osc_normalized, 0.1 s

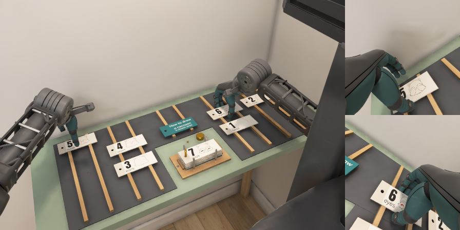R 680 -186 840, 2 1 -100, 99 11 2, 47, tips 15 14 125, 24 76 125, 6 76 126, -10 41 66. L 705 320 872, 2 0 -100, -99 -12 -2, 61, tips 15 -9 124, 24 -84 126, 6 -85 125, -10 -40 66. Base. Camera -22 193 1469, 75 -20 -63, -31 -95 -6

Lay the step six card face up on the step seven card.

[0.000, 0.000, 0.000, 0.000, 0.000, 0.000, 0.02, 0.000, 0.000, 0.000, 0.000, 0.000, 0.000, 0.000, 0.000, 0.000, 0.000, 0.000, 0.000, 0.000, 0.000, 0.000, 0.000, 0.000, 0.000, -0.28, 0.000, 0.000, 0.000, 0.000, 0.000, 0.000, 0.000, 0.000, 0.000, 0.000, 0.000, 0.000, 0.000, 0.000, 0.000]
